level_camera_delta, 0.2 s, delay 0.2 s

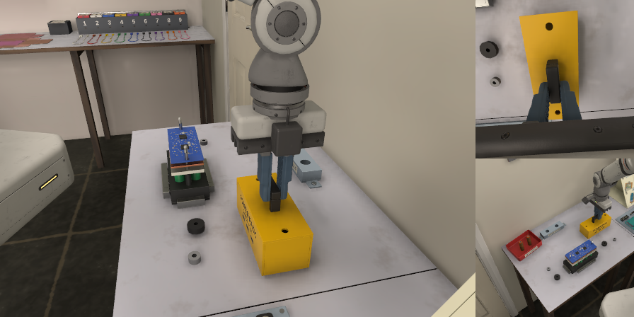R 47 270 396, -1 100 0, 98 1 21, 14. Base. Camera 1182, 0 49 87, 100 1 0

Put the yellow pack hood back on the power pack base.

R484437518500500500487 B500500500
